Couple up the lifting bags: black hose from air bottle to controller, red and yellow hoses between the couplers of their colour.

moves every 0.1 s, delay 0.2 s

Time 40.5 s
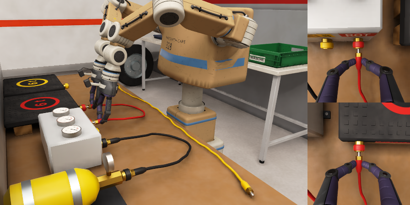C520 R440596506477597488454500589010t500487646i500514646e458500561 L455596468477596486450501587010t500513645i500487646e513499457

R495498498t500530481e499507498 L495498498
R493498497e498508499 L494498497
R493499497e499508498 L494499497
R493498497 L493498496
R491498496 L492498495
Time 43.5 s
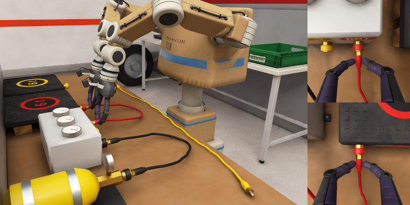C520 R438596505477597488454500589016t500485645i500517646e457502561 L454596467477596486450500587016t500516645i500484646e513500458

R509479507 L510479503500499500500t500504501i500496501
R510473510501502500500t500496500i500503500 L515473503500498500500t500505501i500495501
R508475520501506500500t500494500i500505500 L521475497500494500500t500506500i500495501
R507483529500510500500 L527484489499489499500i500496500
R504492536500514501500 L532492483499485499500
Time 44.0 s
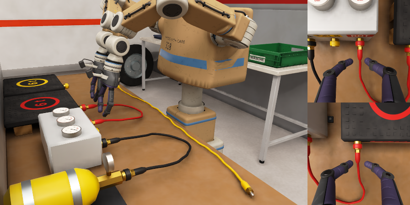C520 R441587508476597489456499590029t500477646i500522647e457496564 L458586468476596486448500585030t500524646i500477647e516493456

R502498541501517501500 L534497479499483500500
R501500544501518500500 L536499477499482500500i500499500
R501500544501518500500 L537500477499482500500
R502500544501519501500e496490518 L537500477499482499500
R502500544502519501500e499488516 L537500477499482499500
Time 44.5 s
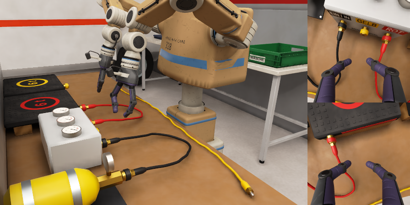C520 R442584530473596496484499599036t500473646i500526647e451491576 L477584457481596478425501566037t500527646i500474647e525489446

R501500544502518501500e495494519 L536500477499482500500
R501500544501518501500e493498522 L536500476499481500500
R501500544501518500500e493499523 L536499476499481499500e518498486
R501500544501518500500e496496522 L536500477499482499500e519498486
R501500545501519501500e500491520 L537500477499482500500
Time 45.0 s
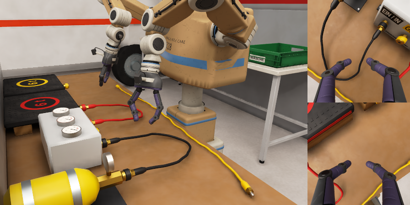C520 R442584551471596506515499599037t500473646i500526647e448487588 L495584445489595472408501539037t500527646i500474647e536488435

R502500545501519501500e500493522 L537500477499482500500
R502500543501518501500 L536499477499482499500
R501500543501518501500 L536499477499482499500
R500500544501518501500 L536500477499482500500
R500500544501518501500 L536500476498482500500
